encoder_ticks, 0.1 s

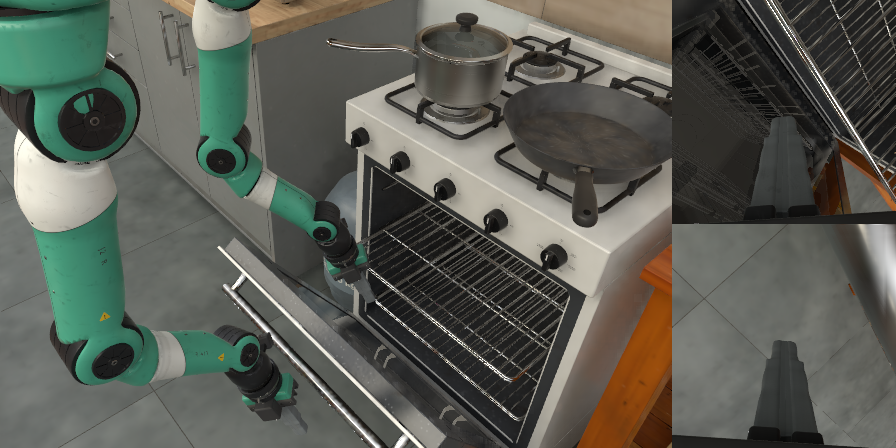R joints -56 -16 71 -21 -39 149, 153 -71 533, 35 12 -93, 92 17 37, 0. L joints 15 -16 69 -6 -30 -78, 204 269 531, 37 16 -92, 85 34 40, 0. Torso joints 226. Base. Camera 362 -615 1485, -19 74 -64, 97 25 0
1413,1863,2858,1812,1602,3747,0,2220,1870,2833,1975,1705,1155,0,226,0,0,2048

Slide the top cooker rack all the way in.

1413,1864,2855,1811,1604,3747,0,2247,1882,2822,1993,1705,1126,0,226,0,0,2048
